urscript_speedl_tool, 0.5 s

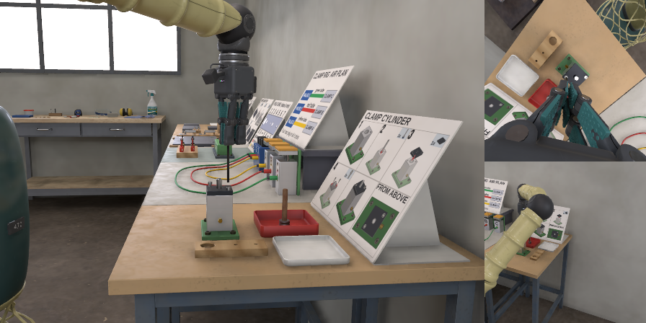R -19 99 928, -1 100 -1, -55 0 84, 4. Camera 315, 0 16 99, 100 -1 0

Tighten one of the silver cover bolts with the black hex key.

speedl(in_tool([0.009, 0.017, 0.003, 0.01, 0.00, -2.13]), a=5)
rq_move(255)
